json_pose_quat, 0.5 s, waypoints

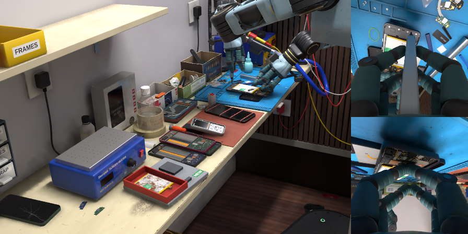R 379 -23 41, 54 47 -70, -66 75 -1, 0, tips 17 -9 128, 19 1 126, -19 5 130, -19 -5 129. L 484 -26 87, -16 -6 -99, 48 -88 -2, 7, tips 18 13 131, 19 -10 131, -19 -3 129, -19 7 131. Base. Camera -528 1255 645, 66 -62 -42, -70 -71 -5
{"right": {"position": [0.379, -0.023, 0.041], "rotation": [0.362, -0.326, 0.863, 0.134], "gripper": 0.000, "thumb": [0.017, -0.009, 0.128], "index": [0.019, 0.001, 0.126], "middle": [-0.019, 0.005, 0.130], "ring": [-0.019, -0.005, 0.129]}, "left": {"position": [0.484, -0.026, 0.087], "rotation": [0.010, 0.965, 0.250, -0.083], "gripper": 0.007, "thumb": [0.018, 0.013, 0.131], "index": [0.019, -0.010, 0.131], "middle": [-0.019, -0.003, 0.129], "ring": [-0.019, 0.007, 0.131]}, "base": [0.000, 0.000, 0.000]}

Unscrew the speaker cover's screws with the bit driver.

{"right": {"position": [0.380, -0.024, 0.031], "rotation": [0.359, -0.325, 0.865, 0.135], "thumb": [0.019, 0.002, 0.124], "index": [0.019, -0.012, 0.119], "middle": [-0.019, -0.014, 0.118], "ring": [-0.019, 0.014, 0.118]}, "left": {"position": [0.489, 0.003, 0.087], "rotation": [-0.047, 0.914, -0.397, -0.072], "gripper": 0.000, "thumb": [0.019, -0.002, 0.124], "index": [0.020, 0.014, 0.118], "middle": [-0.019, 0.015, 0.118], "ring": [-0.019, -0.015, 0.118]}}
